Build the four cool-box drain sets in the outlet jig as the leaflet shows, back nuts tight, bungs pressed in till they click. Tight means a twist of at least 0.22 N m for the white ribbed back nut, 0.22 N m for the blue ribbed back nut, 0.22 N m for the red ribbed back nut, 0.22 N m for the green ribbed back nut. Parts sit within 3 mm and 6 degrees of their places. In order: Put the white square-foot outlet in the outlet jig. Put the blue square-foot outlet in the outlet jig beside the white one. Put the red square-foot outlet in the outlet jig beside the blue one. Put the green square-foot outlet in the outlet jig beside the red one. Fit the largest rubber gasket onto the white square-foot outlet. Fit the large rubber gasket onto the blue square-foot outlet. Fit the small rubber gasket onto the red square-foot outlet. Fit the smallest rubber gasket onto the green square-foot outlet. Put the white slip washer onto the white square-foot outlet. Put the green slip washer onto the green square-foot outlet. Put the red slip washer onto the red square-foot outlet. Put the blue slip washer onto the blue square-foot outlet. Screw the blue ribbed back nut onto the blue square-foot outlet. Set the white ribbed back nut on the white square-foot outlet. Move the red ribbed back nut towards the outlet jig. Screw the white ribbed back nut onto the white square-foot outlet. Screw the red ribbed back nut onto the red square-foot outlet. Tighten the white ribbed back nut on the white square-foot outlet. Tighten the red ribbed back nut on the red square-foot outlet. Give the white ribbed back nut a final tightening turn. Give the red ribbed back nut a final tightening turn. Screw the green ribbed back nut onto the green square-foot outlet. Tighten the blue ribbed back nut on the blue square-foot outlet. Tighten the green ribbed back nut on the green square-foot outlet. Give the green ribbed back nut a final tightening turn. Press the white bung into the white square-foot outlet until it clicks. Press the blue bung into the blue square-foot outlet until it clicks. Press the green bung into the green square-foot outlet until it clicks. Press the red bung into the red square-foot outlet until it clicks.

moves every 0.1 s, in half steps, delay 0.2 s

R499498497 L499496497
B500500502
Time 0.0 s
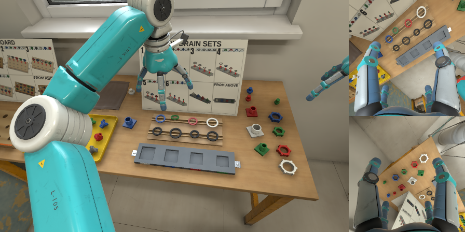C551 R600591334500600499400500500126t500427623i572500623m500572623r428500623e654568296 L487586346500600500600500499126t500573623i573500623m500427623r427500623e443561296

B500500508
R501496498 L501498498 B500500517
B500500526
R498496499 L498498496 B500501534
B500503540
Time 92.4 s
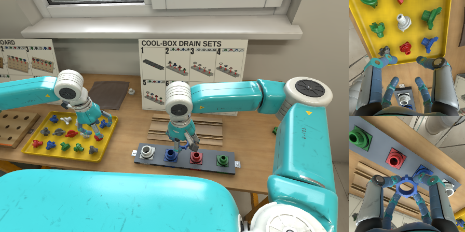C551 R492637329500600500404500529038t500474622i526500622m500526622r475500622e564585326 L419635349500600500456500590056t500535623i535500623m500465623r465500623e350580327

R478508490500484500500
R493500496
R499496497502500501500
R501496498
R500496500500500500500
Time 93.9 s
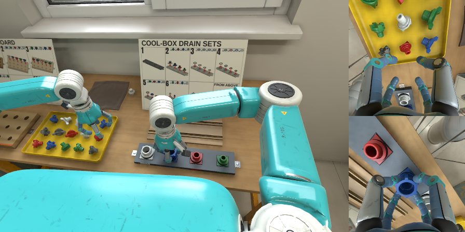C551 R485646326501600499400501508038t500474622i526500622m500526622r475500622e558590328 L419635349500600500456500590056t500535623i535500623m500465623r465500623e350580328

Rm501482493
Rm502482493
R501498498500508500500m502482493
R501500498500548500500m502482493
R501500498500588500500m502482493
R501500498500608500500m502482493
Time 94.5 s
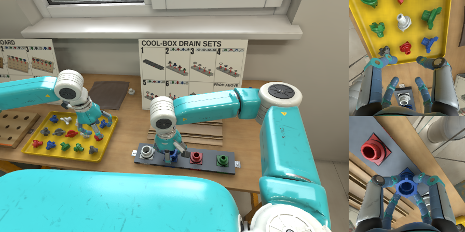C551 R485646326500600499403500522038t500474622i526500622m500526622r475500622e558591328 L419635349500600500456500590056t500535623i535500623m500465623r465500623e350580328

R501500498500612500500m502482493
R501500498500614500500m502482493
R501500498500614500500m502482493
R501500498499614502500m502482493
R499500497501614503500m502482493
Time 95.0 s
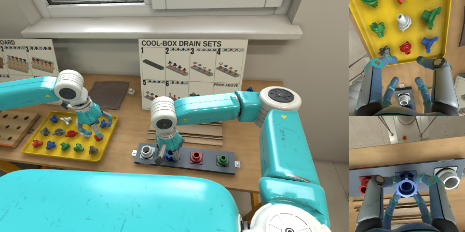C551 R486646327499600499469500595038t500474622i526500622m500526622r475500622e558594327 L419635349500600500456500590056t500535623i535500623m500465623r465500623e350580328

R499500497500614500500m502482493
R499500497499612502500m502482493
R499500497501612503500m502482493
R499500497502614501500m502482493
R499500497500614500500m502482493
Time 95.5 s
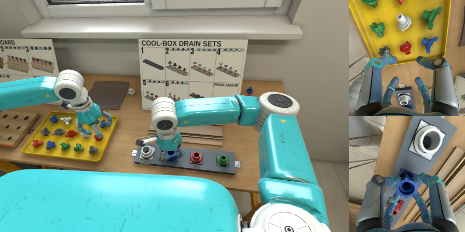C551 R486646327498600501567501574038t500474622i526500622m500526622r475500622e558598326 L419635349500600500456500590056t500535623i535500623m500465623r465500623e350580328

R499500497499614502500m502482493
R499500497501614503500m502482493e500498500
R499500497501612503500m502482493
R499500497502612501500m502482493e499498502
R499500497502614501500m502482493e499490504
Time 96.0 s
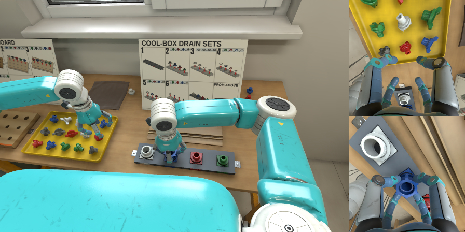C551 R486646326500600501598501479038t500474622i526500622m500526622r475500622e558600326 L419635349500600500456500590056t500535623i535500623m500465623r465500623e350579328

R500500500501614503500m502482493
R500500500499612502500m502482493
R498500499499612502500m502482493e499494502
R499500497502614501500t500510497m502482493
R501500498502614501500m502482493
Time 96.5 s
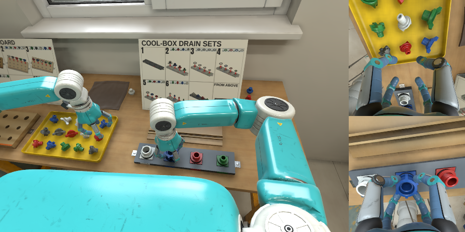C551 R486646326501600500530500405038t500474622i526500622m500526622r475500622e557599326 L419635349500600500456500590056t500535623i535500623m500465623r465500623e350580328

R500500500500612500500m503482493e499498502
R500500500500612500500m503482493e499486504
R501500498502614501500t500511496m503482493
R501500498502614501500m503482493
R501500498500604500500m503482493
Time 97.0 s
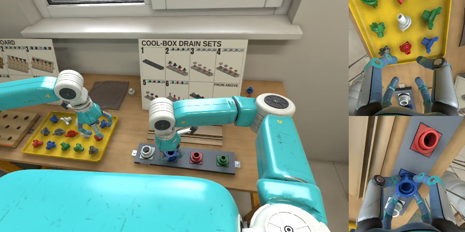C551 R485647326501600500431500427038t500474622i526500622m500526622r475500622e557599326 L419635349500600500456500590056t500535623i535500623m500465623r465500623e350580328

R501500498500566500500m503482493
R501500498500524500500i482501493m503482493
Rm503482493
Rm503482493
R501498498m503482493
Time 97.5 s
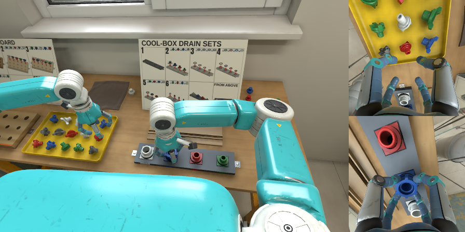C551 R485647326501600499405500469038t500474622i526500622m500526622r475500622e557602326 L419635349500600500456500590056t500535623i535500623m500465623r465500623e350580328

Rm503482493
Rm503482493
Ri482501493m503482493
Ri482501493m503482493
Ri482501493m503482493r519501492
Ri482501493m503482493r519501492
Ri482501493m503482493r519501492
Rt500510496i483501493m503483493
Rt500505498i491500497m501492497r509500497
Rt500499500i500500501m500500501r500500501
R501500498500498500500t500498500i502500500m500502500r498500500
Rt500497500i503500500m500503500r497500500
Rt500496500i504500499m500503499r496500499
R501498498t500490500i509500500m500509500r490500500
R501488498t500485500i514500500m500514500r485500500
R500476500t500489501i511500501m500512501r485500501
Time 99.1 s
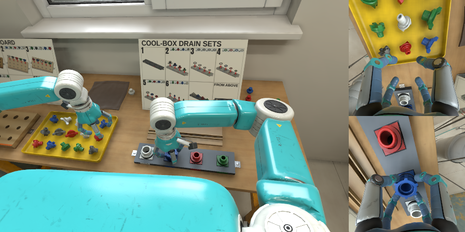C551 R486647326501600499405500468049t500468622i531500622m500531622r469500622e557602326 L419635349500600500456500590056t500535623i535500623m500465623r465500623e350580328

R498464499t500495501i506500501m500506501r492500501
R499456497r498500501e499464509
R518458495501482498500e520446506
R546470492500454500500e546458492
R571484489500430500500r501500500
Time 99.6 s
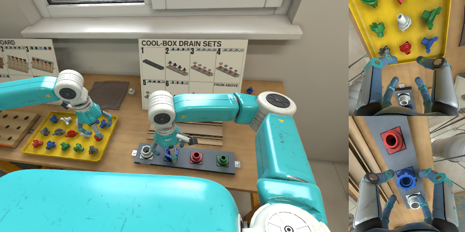C551 R487639326501600499407501463070t500458623i542500624m500542623r457500623e558594327 L419635349500600500456500590056t500535623i535500623m500465623r465500623e350580328

R591494485500414500500
R601500485498404499500
R604502484498402499500
R602502483498400499500
R602504483498400499500
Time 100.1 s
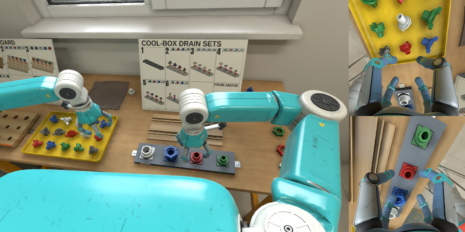C551 R511638323501600499461500408070t500458623i542500624m500541623r458500623e583590315 L419635349500600500456500590056t500535623i535500623m500465623r465500623e350580328

R601504485500402500500
R599502483500404500500
R596502484498406499500
R595502486498408499500
R594502485500408500500
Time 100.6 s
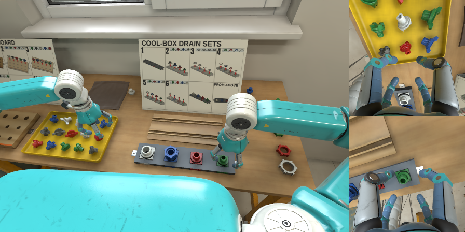C551 R539639318500600499549499413070t500458623i542500624m500541623r458500623e604583289 L419635349500600500456500590056t500535623i535500623m500465623r465500623e350580328

R594502485500408500500
R594502485500408500500
R592502486500408500500
R592504486500410500500
R590510487498410499500
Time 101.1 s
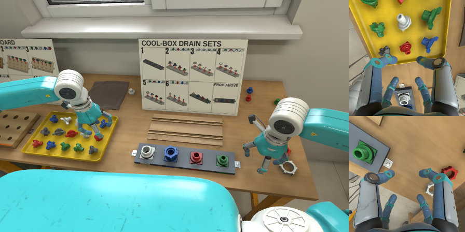C551 R565641315500600500598500480070t500458623i542500624m500541623r458500623e611568262 L419635349500600500456500590056t500535623i535500623m500465623r465500623e350580328

R585518486501412498500
R561526490500428500500
R538530494500446500500
R517522496500468500500
hold
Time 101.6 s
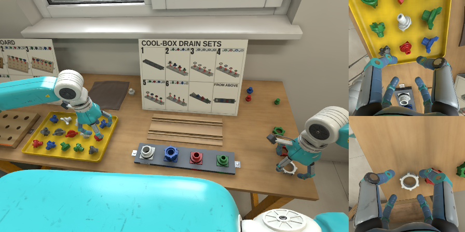C551 R584647312499600500587500549070t500458623i542500624m500541623r458500623e610561252 L419635348500600500456500590056t500535623i535500623m500465623r465500623e350580328

hold
hold
R501508506501502498500t500502500i497500500m500497500r503500500
R503520509501504498500t500507499i490500498m500490498r510500499
R504524505t500503499i496500499m500496499r504500499
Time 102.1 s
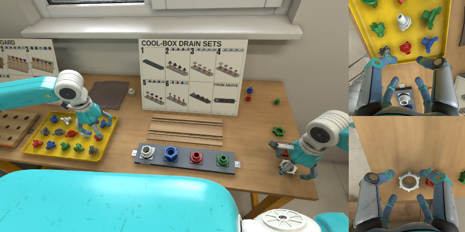C551 R584649312500600500585500553069t500459623i541500624m500541623r458500623e610562253 L419635348500600500456500590056t500535623i535500623m500465623r465500623e350580328

R502520501t500499500i501500500m500501500r499500500
R498510499t500497501
Rr497500501
hold
R501496498
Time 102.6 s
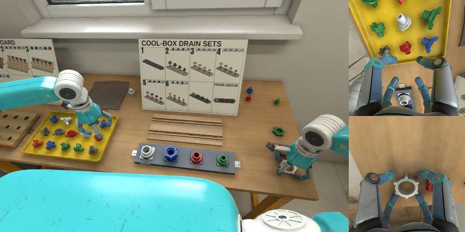C551 R585654313500600500586500552066t500460624i539500623m500539623r460500623e611565255 L419635349500600500456500590056t500535623i535500623m500465623r465500623e350580328

Rt500505500i496500500m500496500r504500500
Rt500513500i488500500m500488500r512500500
R501498498500498500500i488500500m500488500r512500500
Rt500504499i495500499m500495499r505500499
Rt500507498i489500497m500489497r511500497
Rt500512495i482500493m500483493r518500493
R499492497t500515494i479500492m500480492r520500492
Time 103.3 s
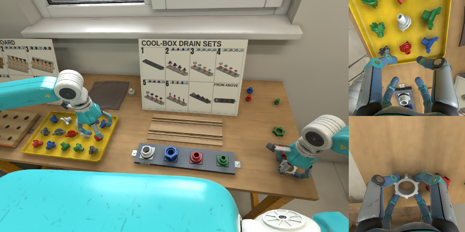C551 R585654313500600500585500552047t500470623i531500623m500530623r469500623e611565255 L419635349500600500456500590056t500535623i535500623m500465623r465500623e350580328

R498474499500492500500t500513495i482500493m500483493r518500493
R493450500500482500500t500513495m500482493r518500493
R467434503500466500500
R439432506500450500500
R409450512500438500500
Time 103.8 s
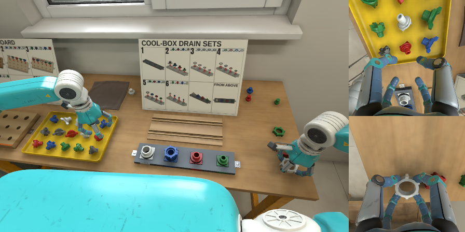C551 R584647313500600500580500560040t500473622i527500622m500527622r473500622e610561253 L419635349500600500456500590056t500535623i535500623m500465623r465500623e350580328

R385472516498434499500
R375486516498432499500e498570606 L500498500
R373492515500432500500e485570619
R373492515500432500500e466572628 L498496499501500498500
R373494515500432500500e442570637
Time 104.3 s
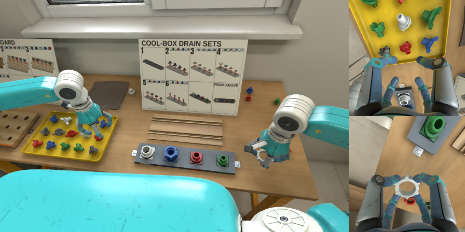C551 R555639317500600500531500595040t500473622i527500622m500527622r473500622e610576275 L419635349500600500456500590056t500535623i535500623m500465623r465500623e350580328

R372494517500432500500e424556634
R372494517500430500500e408542626
R371494514502430501500e395530613
R371494514502432501500
R373492515500432500500
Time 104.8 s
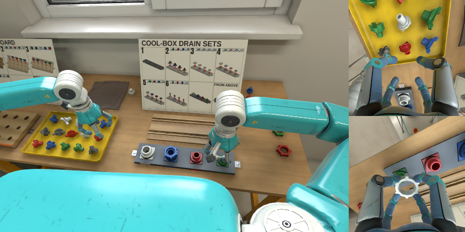C551 R520638322500600500466500594040t500473622i527500622m500527622r473500622e588590311 L419635349500600500456500590056t500535623i535500623m500465623r465500623e349580327

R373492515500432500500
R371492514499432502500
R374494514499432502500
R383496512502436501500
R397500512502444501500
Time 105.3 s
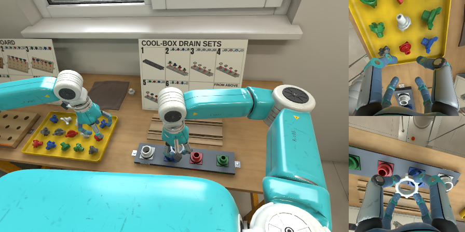C551 R485637327500600499416500554040t500473622i527500622m500527622r473500622e554591329 L419635349500600500456500590056t500535623i535500623m500465623r465500623e349580327

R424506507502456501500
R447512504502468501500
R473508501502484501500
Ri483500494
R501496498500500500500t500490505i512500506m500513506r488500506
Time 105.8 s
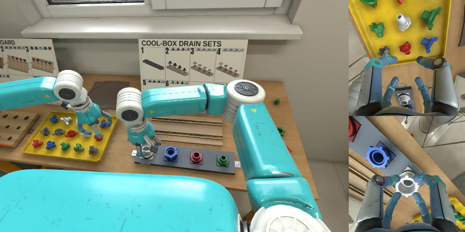C551 R463639329500600500401500515024t500481620i519500619m500518619r482500619e535590332 L419635349500600500456500590056t500535623i535500623m500465623r465500623e349580327

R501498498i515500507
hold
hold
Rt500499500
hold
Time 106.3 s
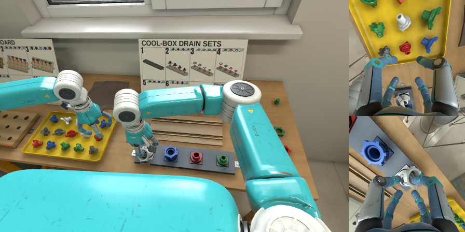C551 R463640329500600500401500514038t500474623i525500623m500525623r475500623e535590332 L419635349500600500456500590056t500535623i535500623m500465623r465500623e349580327

Rt500499500i502500500m500501500r498500500 Lt500503500i503500500m500497500r498500500
R499488497t500491500i510500500m500509500r490500500 Lt500505500i505500500m500495500r496500500
R499476497
R501464498 L512496482506502499500
R501458498 L530494458512504496500
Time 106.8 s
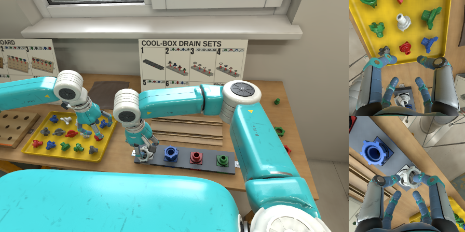C551 R463638329499600500401499514048t500469623i530500623m500530623r470500623e535589332 L419635349500600500456500590062t500538623i537500623m500462623r463500623e349580327

R520462499500508500500 L553492437520508491500
R549476498500520500500 L572492425524510489500
R579490499500534500500 L591492423527510489500
R601500499500542500500 L602490428528510490500
R614506498500548500500 L603492441527510491500
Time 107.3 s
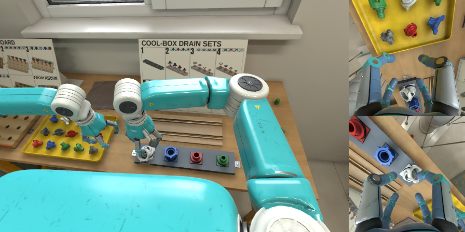C551 R470630329500600500403499524057t500465623i536500623m500536623r464500623e545586331 L432634335507598516461488591066t500540623i539500623m500460623r461500623e358582333

R619508497500550500500 L599496455525508490500e629508541
R619510497500550500500 L577504469522508493500
R618510498500550500500 L555510481517506496500
R618508498500550500500 L533508490509502497500
R619508497500550500500 L512502496
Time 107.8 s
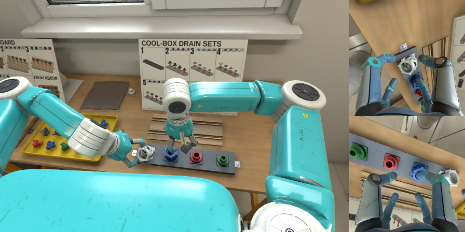C551 R502633329499600501424499565058t500465623i536500623m500536623r464500623e576588319 L457634323517591537468470590066t500540623i539500623m500460623r461500623e388585343

R619510497500550500500
R618510498498548499500
R620508499498548499500
R618508498500550500500
R619510497500550500500
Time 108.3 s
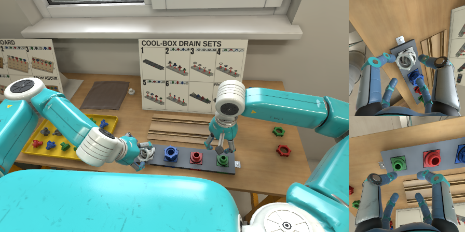C551 R535637329500600500462500593058t500465623i536500623m500536623r464500623e602584294 L460635322518590539467468589066t500540623i539500623m500460623r461500623e390586343

R621510498500550500500
R620510499500550500500
R617510500500550500500
R608514499500546500500
R595520497500540500500
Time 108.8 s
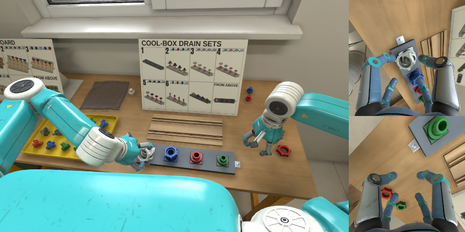C551 R568640328500600500510500600058t500465623i536500623m500536623r464500623e611574269 L460635322518590539467468589066t500540623i539500623m500460623r461500623e390586343

R569528500500534500500
R540532500500526500500
R520524499501514498500
hold
hold
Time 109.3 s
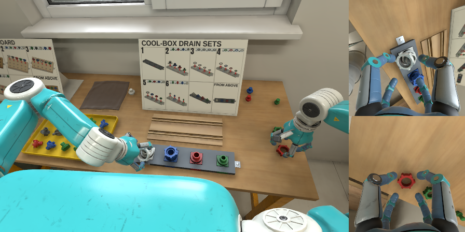C551 R587648328499600500541500591058t500465623i536500623m500536623r464500623e612572263 L460635322518590539467468589066t500540623i539500623m500460623r461500623e390586343

R498496499500500500500
hold
R498500499 L501500498503502499500
R499512502 L502512501507502497500
R499522502500498500500 L501522503511500498500
R499524502 L502526504512500496500
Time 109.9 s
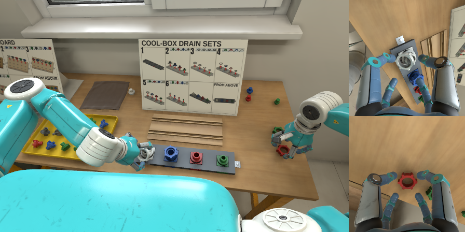C551 R587649328500600500541500591058t500465623i536500623m500536623r464500623e612573264 L460636322519589540468467589066t500540623i539500623m500460623r461500623e390587343

R502516501 L502524504512502496500
R500506500 L501522506509502497500
L503516507
L503514507503500499500
L503514507503500499500
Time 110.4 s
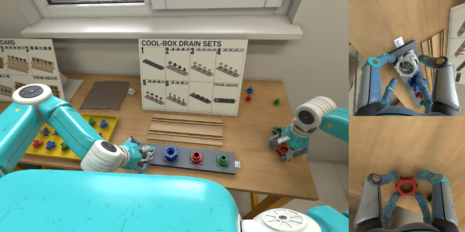C551 R587655329500600500541500591058t500465623i536500623m500536623r464500623e612576265 L460643324522585548467460586066t500540623i539500623m500460623r461500623e391592342

hold
hold
hold
hold
hold
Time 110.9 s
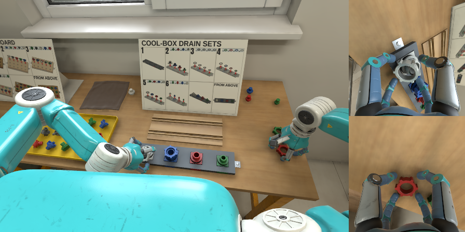C551 R587655329500600500541500591058t500465623i536500623m500536623r464500623e612576265 L461646325523584549467459585066t500540623i539500623m500460623r461500623e391594342

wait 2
Rt500506500i494500500m500494500r506500500 L500496500501498498500t500495500i495500500m500506500r505500500
R501498498500498500500t500512500i488500500m500488500r512500500 Lt500489500i489500500m500512500r511500500
Rt500512500i488500500m500488500r512500500 Lt500489500i489500500m500512500r511500500
Rt500503499i495500499m500495499r505500499 Lt500499500i497500500m500503500r503500500
Rt500507497i489500496m500490496r511500496 Lt500495499i491500498m500508498r508500498
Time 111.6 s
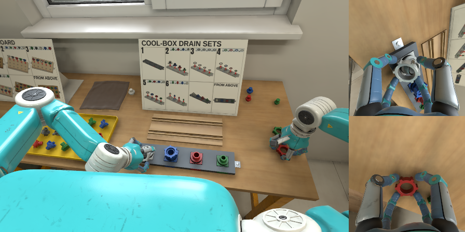C551 R587655329500600500540500592040t500474624i528500624m500527623r472500624e612576265 L461646325523584550466459585049t500531623i532500623m500469623r469500623e391594342

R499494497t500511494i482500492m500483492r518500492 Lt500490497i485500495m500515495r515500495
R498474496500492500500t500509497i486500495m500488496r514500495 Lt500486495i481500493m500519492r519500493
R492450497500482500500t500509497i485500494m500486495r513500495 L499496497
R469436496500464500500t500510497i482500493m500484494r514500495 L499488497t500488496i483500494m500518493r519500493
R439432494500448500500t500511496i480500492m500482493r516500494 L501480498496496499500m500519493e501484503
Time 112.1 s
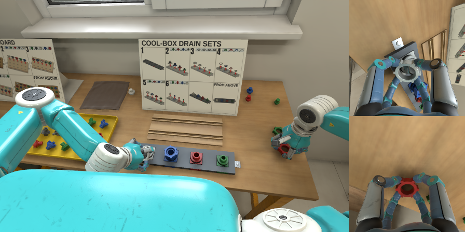C551 R587650328500600500534500594036t500476622i527500623m500525622r476500622e612573264 L461646325523584550466459585039t500525621i525500621m500473622r472500622e391594342

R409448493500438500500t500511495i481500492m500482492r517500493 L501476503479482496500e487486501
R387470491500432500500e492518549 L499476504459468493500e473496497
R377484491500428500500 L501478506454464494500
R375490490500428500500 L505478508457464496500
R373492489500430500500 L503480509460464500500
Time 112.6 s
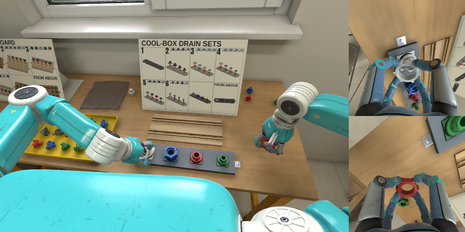C551 R561639327500600500475500597034t500478622i527500623m500525622r476500622e610575274 L461641326518593532448481584040t500527622i526500622m500473622r473500622e387592342

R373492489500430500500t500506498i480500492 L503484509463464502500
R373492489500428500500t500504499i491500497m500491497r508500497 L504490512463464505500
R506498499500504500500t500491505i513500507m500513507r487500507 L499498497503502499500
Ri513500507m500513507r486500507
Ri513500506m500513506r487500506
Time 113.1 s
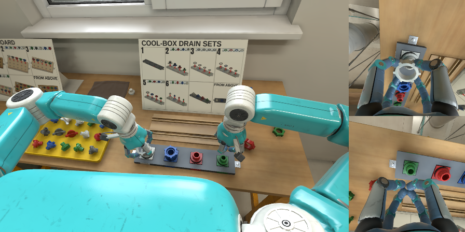C551 R537638326500600500434500576010t500486619i510500617m500510617r490500617e602585293 L461639328512599511430501572040t500527622i527500622m500473622r473500622e386594341

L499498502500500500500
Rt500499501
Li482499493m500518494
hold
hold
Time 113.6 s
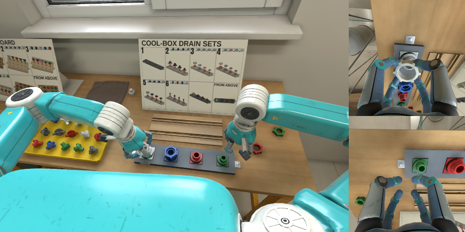C551 R541638325500600500440500580031t500478623i522500623m500522623r478500623e604584290 L462639327513598514433498574040t500527622i527500622m500473622r473500622e386593341

hold
R521502504500516500500t500498500i502500500m500502500r498500500 L508498513473470509500
R542510513500536500500t500490500i510500500m500510500r490500500 L514500526450446518500
R561518520500552500500t500487500i513500500m500513500r487500500 L511498519464462512500
R568520523500560500500 L504496505488486504500
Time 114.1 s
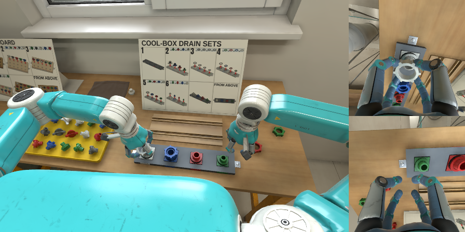C551 R545640327500600500451500587036t500475623i525500623m500525623r476500623e606584286 L463639329505600497419505558040t500527622i527500622m500473622r473500622e389595341

R568520520500560500500
R562524519502556501500
R548526514501546498500
R530522510501534498500
R512512503500518500500
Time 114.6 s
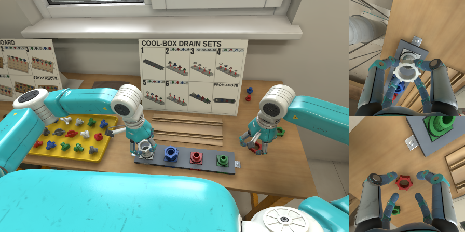C551 R562647332500600500502500600057t500464623i535500623m500535623r465500623e609583278 L464639330503600492415507553040t500527622i527500622m500473622r473500622e390595341

hold
hold
hold
hold
R500508500503496499500 L498502499500492500500
R500520500503494499500 L498508499500482500500
